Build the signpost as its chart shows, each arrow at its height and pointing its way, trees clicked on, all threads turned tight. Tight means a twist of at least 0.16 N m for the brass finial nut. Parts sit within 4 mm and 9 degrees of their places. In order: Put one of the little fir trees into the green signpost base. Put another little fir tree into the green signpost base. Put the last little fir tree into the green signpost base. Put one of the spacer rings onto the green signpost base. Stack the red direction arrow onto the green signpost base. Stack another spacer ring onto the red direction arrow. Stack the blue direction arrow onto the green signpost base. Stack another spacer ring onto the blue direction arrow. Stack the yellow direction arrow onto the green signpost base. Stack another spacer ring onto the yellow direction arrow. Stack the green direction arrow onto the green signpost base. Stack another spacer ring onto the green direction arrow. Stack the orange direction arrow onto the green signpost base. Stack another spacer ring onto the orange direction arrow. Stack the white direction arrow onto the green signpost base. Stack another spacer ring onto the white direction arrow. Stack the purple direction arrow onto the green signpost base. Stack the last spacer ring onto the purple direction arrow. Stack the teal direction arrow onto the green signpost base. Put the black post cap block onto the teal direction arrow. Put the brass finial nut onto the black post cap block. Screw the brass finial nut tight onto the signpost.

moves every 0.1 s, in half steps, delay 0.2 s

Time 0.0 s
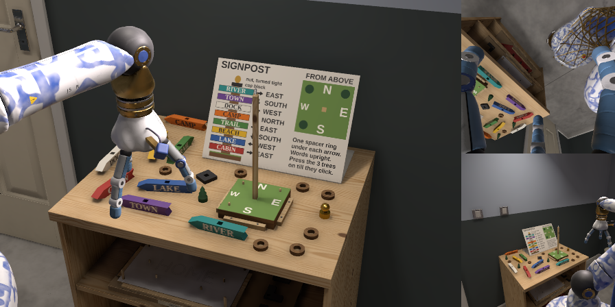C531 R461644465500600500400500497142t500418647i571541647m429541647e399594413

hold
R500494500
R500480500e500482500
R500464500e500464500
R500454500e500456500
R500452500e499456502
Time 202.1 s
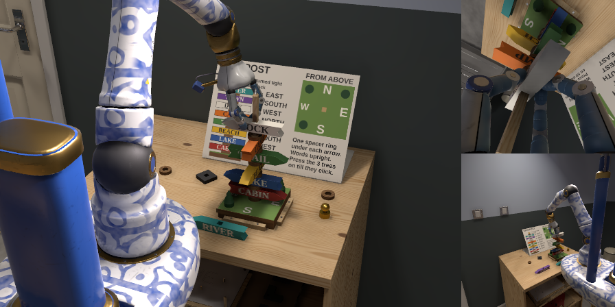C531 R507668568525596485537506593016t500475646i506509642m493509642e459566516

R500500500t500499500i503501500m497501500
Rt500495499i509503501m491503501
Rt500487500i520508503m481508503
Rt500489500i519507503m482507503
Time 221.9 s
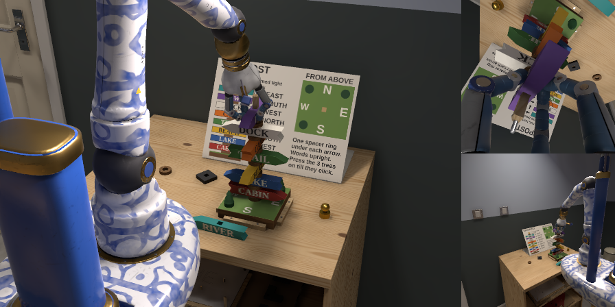C531 R508659559517595525409505541016t500476646i507511642m496511641e458556486

Rt500498500m498501500
Rt500495500i507503501m492503501
Rt500488499i516505503m479507503
Rt500490500i518506504m479506504
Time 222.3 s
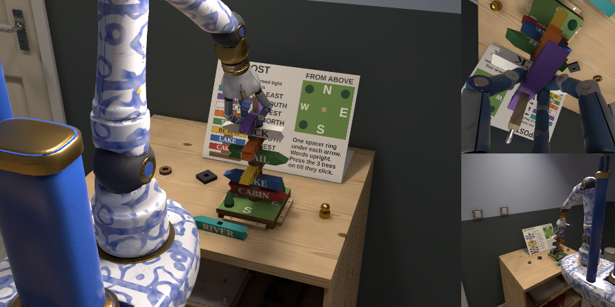C531 R508660559517595525409505541021t500473647i509512642m494512642e459556486

Rt500495500i514504503m484504503
Rt500500501i509502502m492501502
R501498498t500501500m496500501
R498486495t500501500
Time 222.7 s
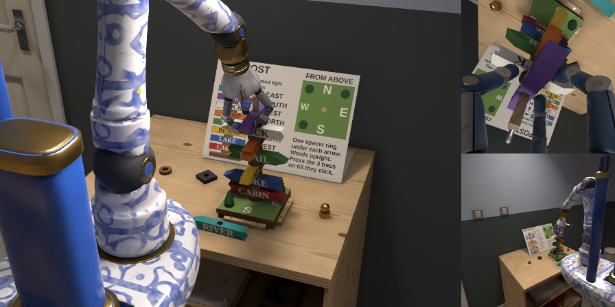C531 R508660559517595525409505541051t500463647i526517646m474518646e459556486

R492472489
R481462489m499500500
R466460495
R447468513500502500500
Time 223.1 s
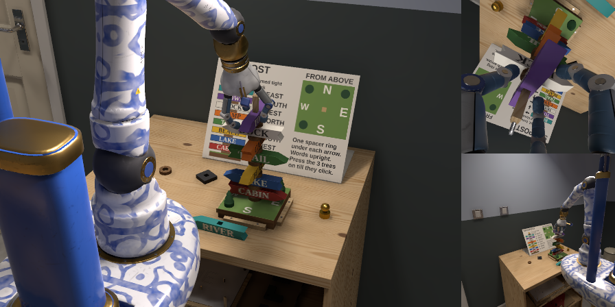C531 R507657557517595525409505541055t500464647i530518647m470518647e457555483

R428478530499504502500i501500500
R417490545497506505500
R414500555495510509500
R415514558494514510500
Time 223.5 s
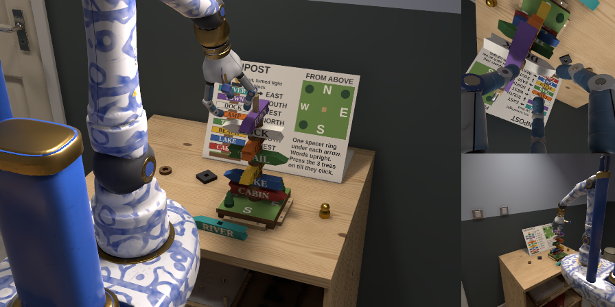C531 R496650560517595525410505542055t500464647i530518647m469518647e453555478

R417524559494516510500
R421538559494516510500
R429552557494514510500
R441566556494514510500
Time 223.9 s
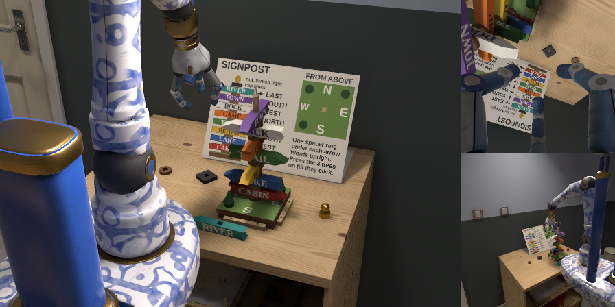C531 R477653572514597519414502551056t500464647i531518647m469518647e454556488

R452574553495516509500
R461580554495516509500
R466584552495514509500
R471586552495514509500
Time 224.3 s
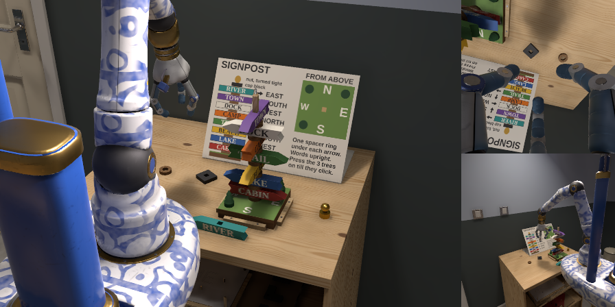C531 R463667584509599512421500561056t500464647i531518647m469518647e456561507

R473586552495516509500
R476590551493516508500
R478590547494516506500
R482592540496514507500
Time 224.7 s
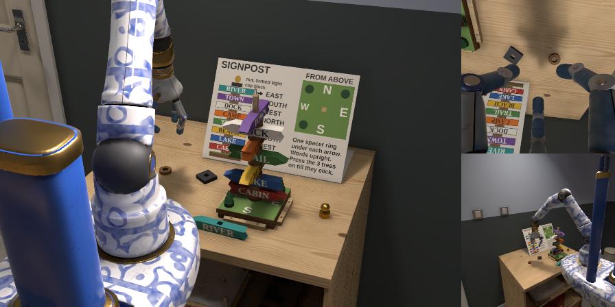C531 R455685595504600505429499570056t500464647i531518647m469518647e456573527

R486586533497512505500
R495566520498508503500
R500546509
R502522501
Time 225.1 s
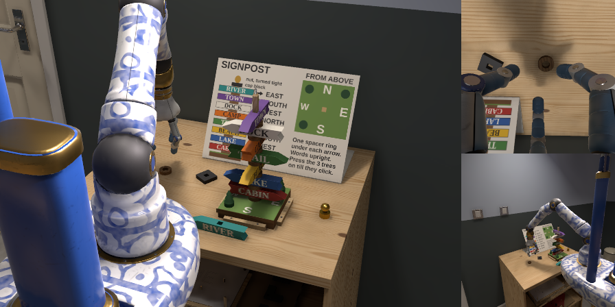C531 R451705604500600499437501577056t500464647i531518647m469518647e455589542

hold
hold
hold
R500514500
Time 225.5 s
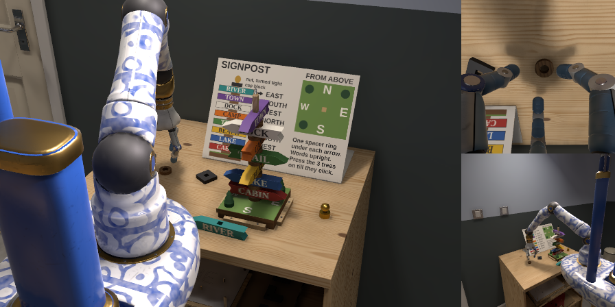C531 R450711605499600499438500578056t500464647i531518647m469518647e455593545

R500528500
R502540501
R502546501
R501542498
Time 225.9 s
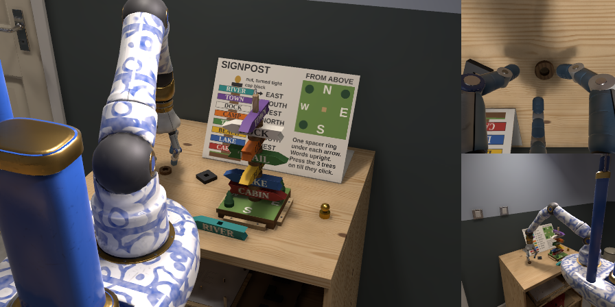C531 R450714605499600499438500578056t500464647i531518647m469518647e455595546

R499534497t500503500i497499500m502499500
R500522500t500509500i492496500m507496500
R500514500t500512500i489494500m510494500
Rt500502499i498499499m502499499
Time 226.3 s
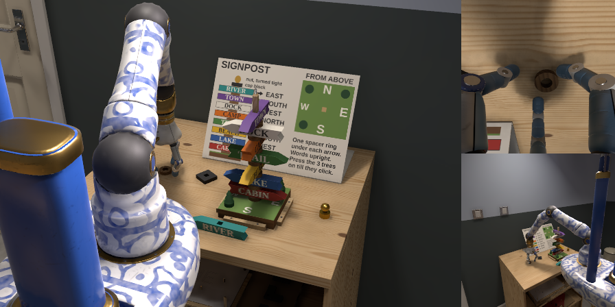C531 R450723605499600499438500578055t500465647i531518647m470518647e456601550

Rt500504498i494496498m506497498
Rt500506497i491495496m509495496
Rt500508498i489494496m511494496
hold
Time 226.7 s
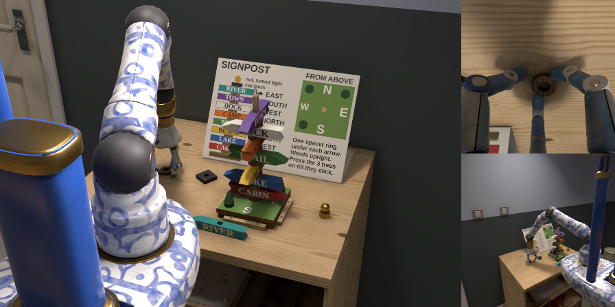C531 R450725605499600499438500578040t500472646i524514646m476514646e456602550

hold
hold
hold
hold
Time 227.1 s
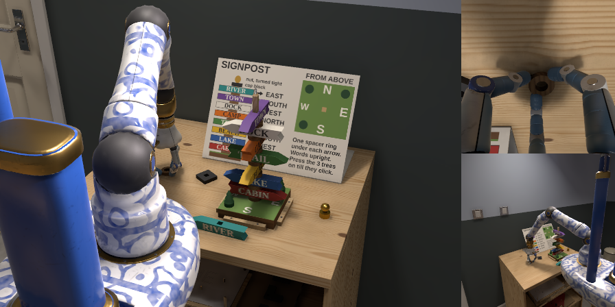C531 R450725605499600499438500578030t500480644i523510645m477510645e455602550

R500496500
R500482500
R503464499
R509432492500506500500
R519404483500516500500
R531392474500538500500
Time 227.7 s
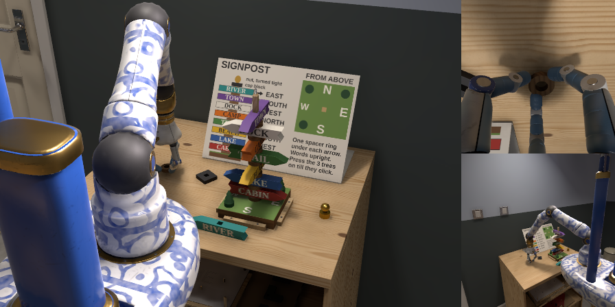C531 R451721605499600500438500578030t500480644i523510645m477510645e456599549

R539390467498560499500
R543390464498572499500
R547392465498574499500
R549390466500574500500
